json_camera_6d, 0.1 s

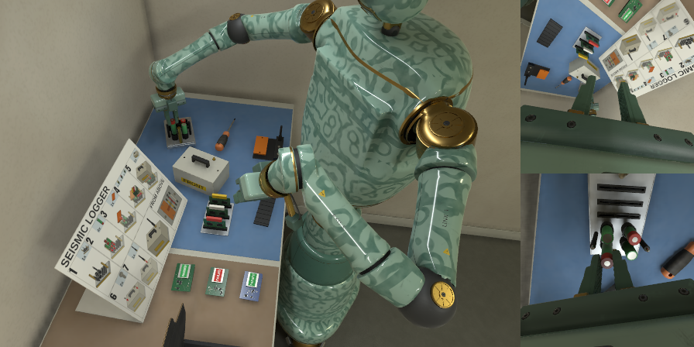R -326 -197 1392, -3 66 75, 86 -36 35, 17. L -28 51 817, -44 28 85, -87 9 -48, 34. Base. Camera 1040, 5 -66 -75
{"right": {"position": [-0.326, -0.197, 1.392], "rotation": [-0.502, -0.657, 0.563, 0.864, -0.357, 0.354], "gripper": 0.017}, "left": {"position": [-0.028, 0.051, 0.817], "rotation": [0.212, 0.955, -0.207, -0.872, 0.089, -0.481], "gripper": 0.034}, "base": [0.000, 0.000, 0.000]}

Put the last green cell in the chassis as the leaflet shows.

{"right": {"position": [-0.326, -0.192, 1.394], "rotation": [-0.502, -0.658, 0.561, 0.864, -0.356, 0.355], "gripper": 0.011}, "left": {"position": [-0.028, 0.051, 0.817], "rotation": [0.212, 0.955, -0.207, -0.872, 0.089, -0.481], "gripper": 0.034}, "base": [0.000, 0.000, 0.000]}
